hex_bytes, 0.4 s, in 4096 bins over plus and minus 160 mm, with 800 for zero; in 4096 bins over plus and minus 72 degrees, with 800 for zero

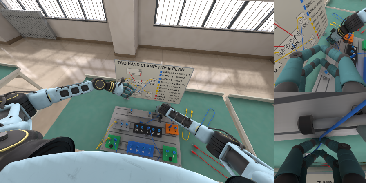R 204 754 345, 12 91 41, -96 0 28, 0, tips 18 -5 131, 19 6 131, -19 3 132, -19 -6 132. L -39 509 370, 78 60 19, 23 0 -97, 0, tips 19 7 131, 19 -6 130, -19 -7 131, -19 7 130. Base. Camera 765, 0 81 59, 100 0 0

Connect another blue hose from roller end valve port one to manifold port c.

7D57E97D5800800800FFF7FF8327C38007CE7A98007D079480083579A7C48458137EF81F801FFF8008207FE8007EF8088007E680C80081E807800800800
